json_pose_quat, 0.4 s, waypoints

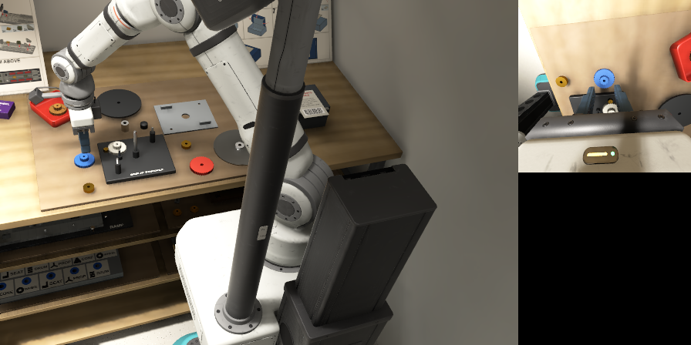R 468 358 73, 0 0 -100, 100 0 0, 35. Base. Camera -541 403 981, 63 -33 -70, -34 -93 13
{"arm": {"position": [0.468, 0.358, 0.073], "rotation": [0.001, 0.705, 0.709, -0.002], "gripper": 0.035}, "base": [0.000, 0.000, 0.000]}

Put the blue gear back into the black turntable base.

{"arm": {"position": [0.468, 0.364, 0.057], "rotation": [-0.001, 0.706, 0.708, 0.001]}}
